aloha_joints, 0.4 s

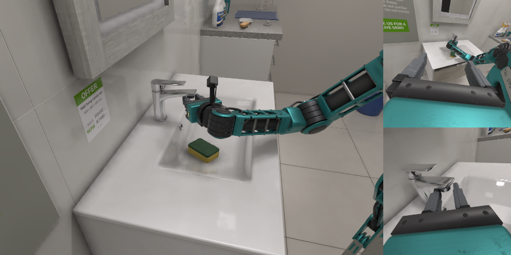R joints 12 32 8 86 -50 -93 -102, 369 -649 899, -18 -97 -18, -98 18 0, 31. L joints 48 26 -2 141 -88 86 11, 311 64 1191, 26 -93 -26, -96 -28 1, 94. Torso joints 170. Camera 729 -57 1275, -43 -70 -57, -85 52 0
[0.833, 0.451, -0.030, 2.469, -1.537, 1.505, 0.200, 1.00, 0.205, 0.559, 0.145, 1.494, -0.880, -1.624, -1.783, 0.33, 0.170]

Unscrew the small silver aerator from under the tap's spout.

[0.831, 0.452, -0.028, 2.469, -1.536, 1.505, 0.199, 1.00, 0.102, 0.582, 0.167, 1.597, -0.825, -1.538, -1.796, 0.34, 0.170]
